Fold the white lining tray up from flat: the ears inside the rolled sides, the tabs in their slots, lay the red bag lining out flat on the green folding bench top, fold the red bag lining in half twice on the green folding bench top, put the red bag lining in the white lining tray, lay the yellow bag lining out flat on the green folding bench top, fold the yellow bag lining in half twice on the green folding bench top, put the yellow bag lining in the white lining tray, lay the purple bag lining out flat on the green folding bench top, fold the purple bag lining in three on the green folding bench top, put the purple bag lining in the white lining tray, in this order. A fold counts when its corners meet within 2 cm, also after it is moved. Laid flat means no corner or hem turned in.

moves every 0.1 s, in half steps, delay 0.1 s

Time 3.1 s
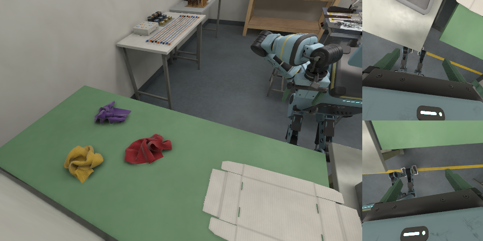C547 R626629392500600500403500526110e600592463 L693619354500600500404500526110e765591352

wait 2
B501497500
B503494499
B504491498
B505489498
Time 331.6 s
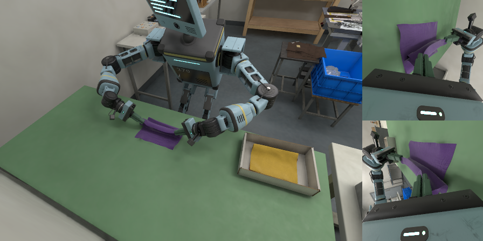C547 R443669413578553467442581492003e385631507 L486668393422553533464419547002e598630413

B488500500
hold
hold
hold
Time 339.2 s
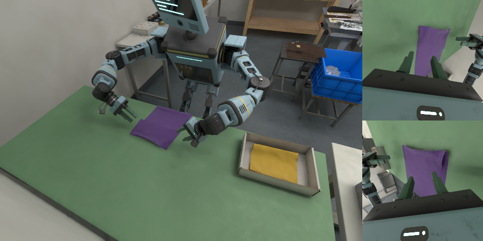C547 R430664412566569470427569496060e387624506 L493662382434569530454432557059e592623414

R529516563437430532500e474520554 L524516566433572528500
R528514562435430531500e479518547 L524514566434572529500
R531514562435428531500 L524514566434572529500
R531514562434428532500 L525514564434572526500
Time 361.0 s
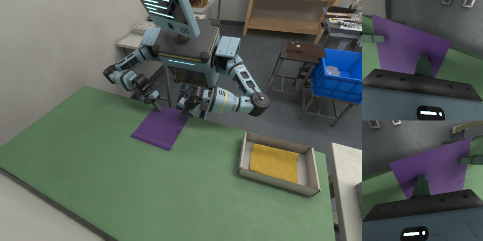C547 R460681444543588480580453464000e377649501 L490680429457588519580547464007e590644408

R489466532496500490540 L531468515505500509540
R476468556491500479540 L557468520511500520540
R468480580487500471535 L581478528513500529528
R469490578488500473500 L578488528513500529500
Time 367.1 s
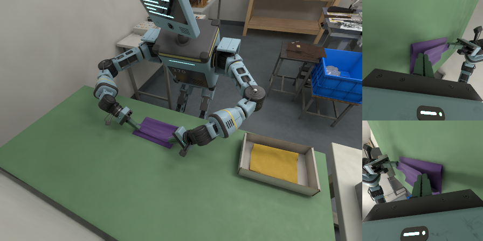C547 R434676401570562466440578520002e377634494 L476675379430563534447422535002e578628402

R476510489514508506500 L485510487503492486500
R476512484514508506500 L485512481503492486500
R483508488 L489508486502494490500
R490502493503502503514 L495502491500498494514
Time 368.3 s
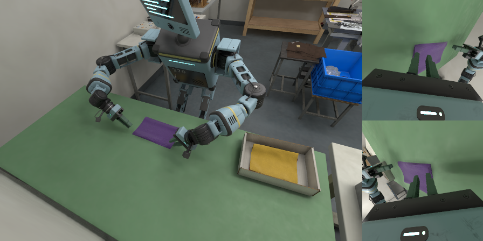C547 R421669403566568468439573530018e374628497 L481667373434568532439427530018e579623402

R497472503 L504472499
R500490500 L500490500
L500500500
R500500500
R501500501500498503482 L499500501499502499482
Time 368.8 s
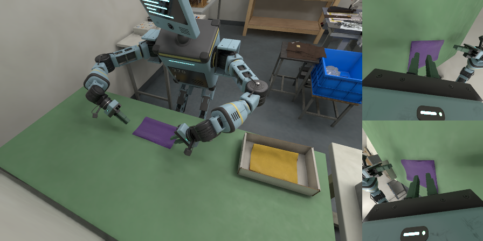C547 R421665404566568468439573530018e374626497 L482664372434568532439427530018e580620402

R507500504494488514500 L497498508486512497500
R518498508487472526500 L494496520470528495500
R529498514479454545500 L491496534454546489500
R538500517474438557500e516458471 L486500543441562484500e473458498
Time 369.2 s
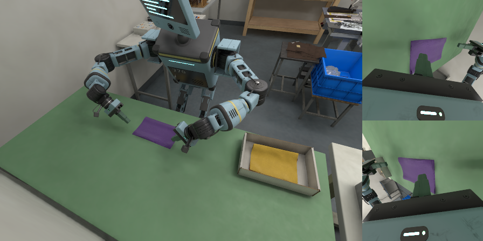C547 R423665405560575472426566516000e375623495 L481663375441575530442435549000e578617402

R540502520476426562500 L484504548438574481500e460452499
R539508521483422560500 L487510548444578479500e455462499
R542516518490418556500 L486516546450582476500e446464501
R542524518494416552500 L486522546455582473500
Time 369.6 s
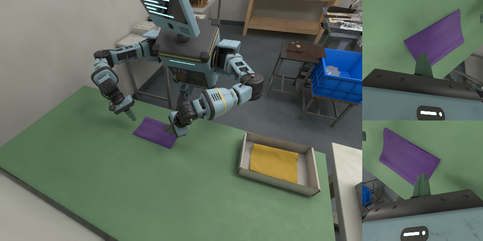C547 R432666409534593484412526461000e382614486 L478665386466592518476473593000e568609401

R540528520501416548500 L486526546461584471500
R538536519506420544500 L487536545468580469500
R528548512506438533500 L489550532478560474500e435496507
R518560508505462520500e531514468 L494560520489538483500
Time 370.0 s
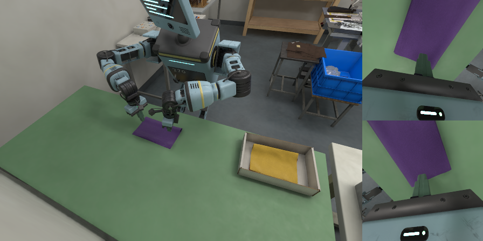C547 R441673413506600498446501416000e392613475 L475671395494600503532499595000e553606402

R508556503504482510500e516512485 L497552508495518491500
R503536497 L499538501
R500518492 L500520494
R499512487501498499500 L500510489
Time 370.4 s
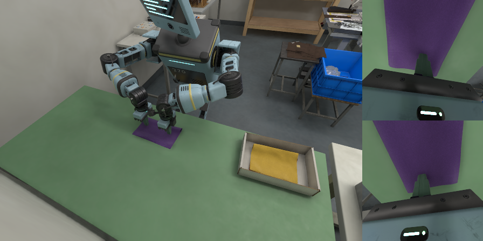C547 R442683414499600500457500410000e394615472 L475681397500600500543500590000e550609402

R498506477 L501506480500496500500
R498506472500498500500 L501506475
R498506480499498499500 L502506482
hold
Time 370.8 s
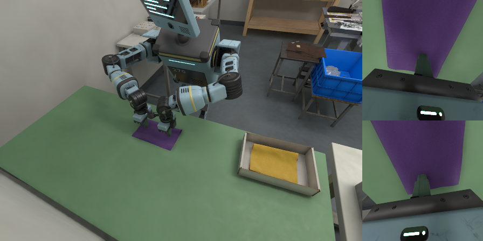C547 R442683409500600500459500409000e397616470 L475681393500600500542500591000e550609402

L500506497500498500500
hold
hold
L501506499 B492500500
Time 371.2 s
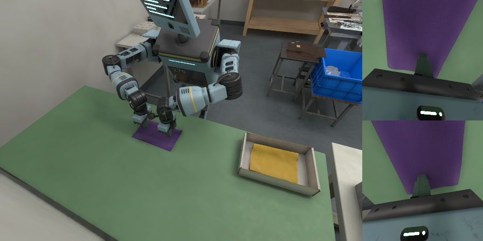C547 R442683409500600500459500409000e397616470 L475681393500600500541500591000e550609402

B477500500
B461500500
B450500500
B444500500
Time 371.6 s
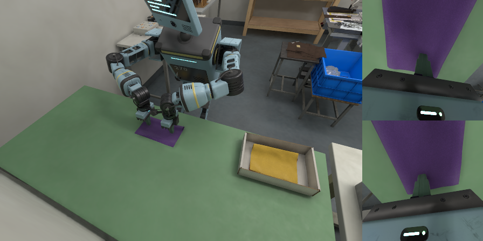C547 R447683421500600500459500409000e403616483 L481681405500600499541501591000e556609415

B446500500
B453500500
B464500500
B480500500
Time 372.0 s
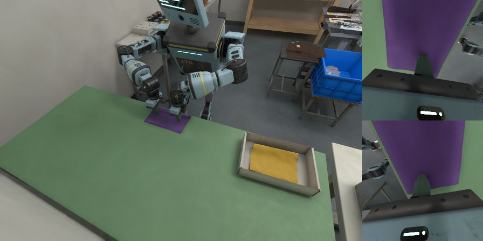C547 R456683441500600499459499409000e411616502 L490681425500600499541501591000e564610434

hold
hold
hold
hold
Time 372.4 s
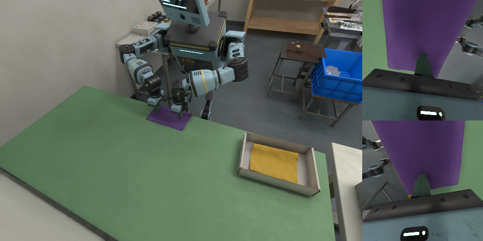C547 R457683442500600500459500409000e412616503 L490681426500600500541500591000e565609435

hold
hold
R503502506 L503502506
R505504514500500500500 L507504516
R507504519 L508504520
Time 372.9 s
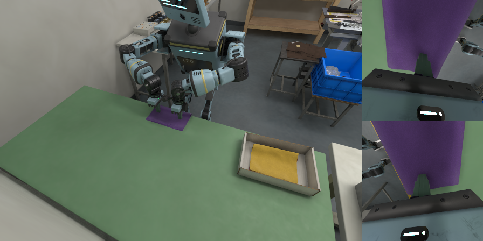C547 R457683442500600500459500409000e411616504 L490681426500600499541501591000e566609435

R507504519 L509504519
R504494510500500500500 L505494511
R503482506497500503540 L503482506499498501540
R503470509483500508540 L504470507484498509540
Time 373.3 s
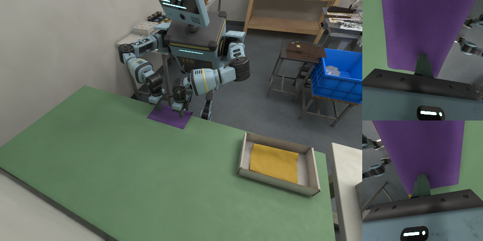C547 R458682445500600499459499409000e410615505 L491681430500600499541501591000e567608435

R504468516467500515540 L510468513467500515540
R505478526453500523540 L516478520453500520540e537452507
R506488530443500527537 L518488525443500524540
R508492531438500528500 L518492527437500526500
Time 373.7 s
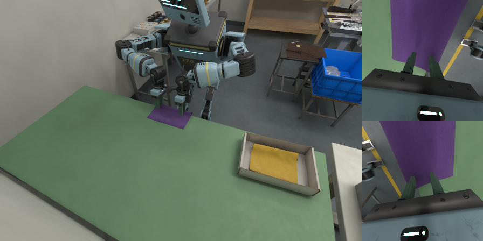C547 R459677450487595472462469413051e405608510 L494675433488595472539530587048e574599436

R510490531438500528500 L518490530438502528500
R510486531437500529500e520504478 L518486530437502529500
R512486533438500528500 L516486529440500529500
R509486527451500521500 L512486524451500524500
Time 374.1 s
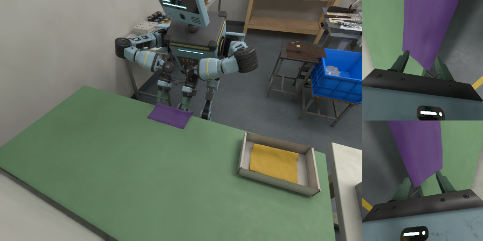C547 R461674457470569434473427437066e408610507 L498673439471569434529573563066e569600437

R507490519466500513500 L508488517466500516500
R504496510480500508500 L505494509483500508500
L501498501494500503500
L500500500
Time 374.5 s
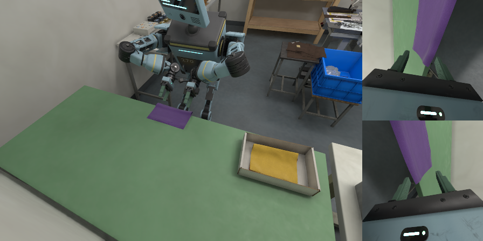C547 R462673461465550421480413455066e412613504 L500671442464550421520587546066e564603437

hold
R500500500
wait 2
R499498499
hold
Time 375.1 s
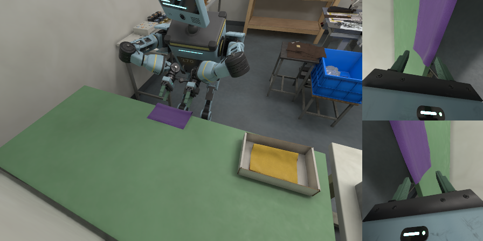C547 R462673461465550421480413454066e412613504 L500671442464550421520587546066e564603437

hold
hold
R501510501496502501500e510502490 L501510504496500501500
R503520506493502504500e516518485 L504520507491500503500
R503532506489500505500e519530482 L504532507489500505500e462534500
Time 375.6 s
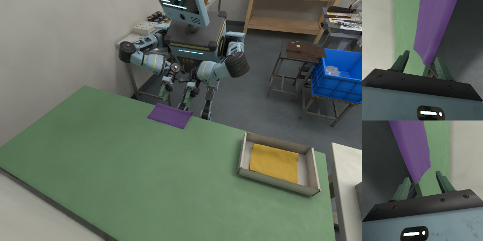C547 R462674461464548420480412456066e413614502 L500673443464548420520588544066e561606437

R500542503487500507500 L503542506487500507500
R496544493490500504500 L496544496490500504500
R492540480 L491540481
R485526467 L485526467
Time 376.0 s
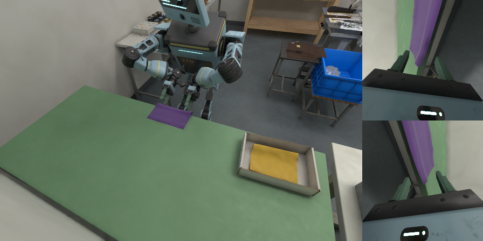C547 R462682460462541417483409463066e416621500 L500681443463541417517591537066e556614437

R483510461500498500496 L484510460500500500496e511492497
R484498466 L485498464e510482499
R488490476500500500488 L489490477500500500486
R495488491 L496488490
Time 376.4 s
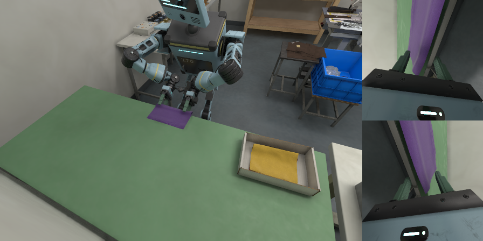C547 R459684453463541417483409463055e414619501 L497683435463540417517591537055e558612437

R500488503500500500485 L501488501500500500485
R504492507 L504492507
R504494507500500500483 L504494510500500500483
R505498509 L503498509
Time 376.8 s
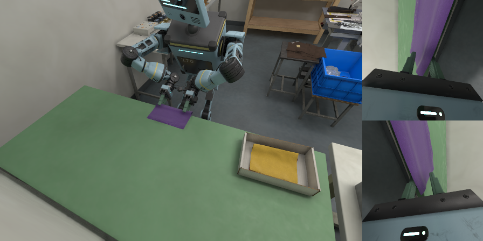C547 R458682453463541417483409463028e414619501 L497681436463540417517591537028e558611437

R505500509500500500479 L503500509500500500479
R504502507e507500496 L504502507
R503502506e504494496 L503502506
R501504504e503498497 L501504504
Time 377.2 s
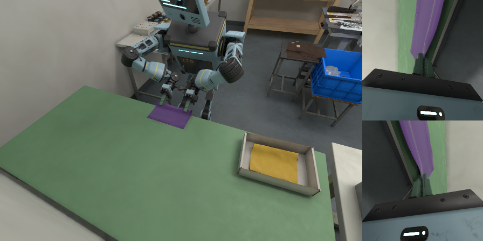C547 R459682455463540417483409463003e415618501 L498680437463540416516592537003e558611437

Re501500499
L501504501
hold
hold
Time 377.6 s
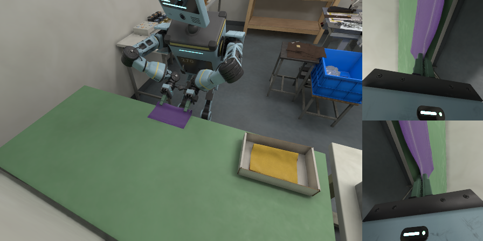C547 R459682455462540416484408464003e415618500 L498681438462540416516592536003e557611437

R497492497510500496500 L500494497510500496500
R496478493519500493500 L497480491519500491500
R493460487527500488500 L493460484527500488500
R492446483534500484500 L493446481534500484500e562420507
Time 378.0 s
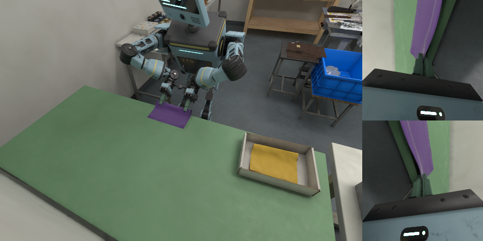C547 R459678454464551422480414453003e411612504 L497676436465552422521586547003e564604436

R489432480540500481500 L491432479540500481500e565412516
R488424478542500480500 L489424477540500481500
R488416476543502479500 L489416474543498481500
R488412473546502479500 L490410471546498482500
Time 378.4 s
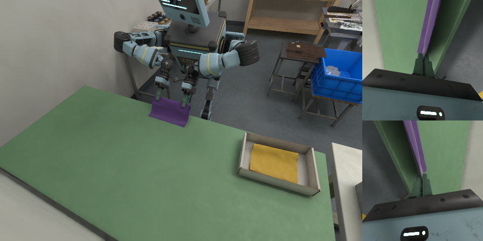C547 R456661449473576441469435430003e405597514 L495660431474576441531565569003e576588440

R488406473546500479500 L488404470547500480500
R487404474546498479500e517460503 L487404471546500479500e498492504
R487406474540498481500e529466490 L485406470540500481500e477502499
R487408471534500484500e536474480 L487412468534500484500e462494503
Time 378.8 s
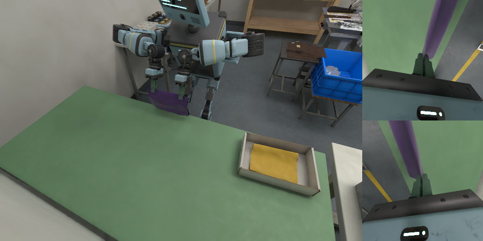C547 R453641442486594468462465414003e408589515 L492639424486594468538535586003e577584442

R489424474526500489500e536480477 L489426474526502489500e463488507
R492448483516500493500 L492448483516502493500
R496474490507500496500 L496474490
hold
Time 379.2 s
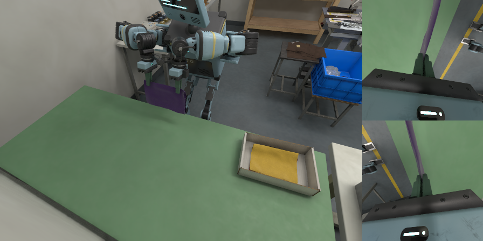C547 R452628438492598481460479411003e414586511 L490627420491598481540521589003e571582443

hold
hold
hold
hold
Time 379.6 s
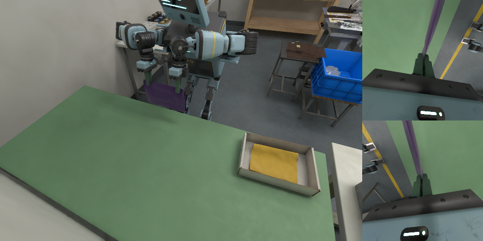C547 R452628438492598481460479411003e414586511 L490627420491598481540521589003e571582443

L500500497
R499502499
L500500497501500499500
hold
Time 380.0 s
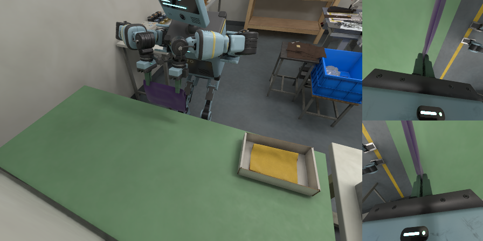C547 R452629437492598481460479411003e414586511 L490627420491598481540521589003e571582443

L500500500
hold
hold
hold
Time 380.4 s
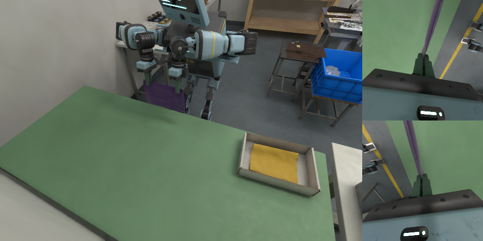C547 R452629437492598481460479411003e414586511 L490627420491598481540520589003e571582443

hold
hold
B501501500
B501503500
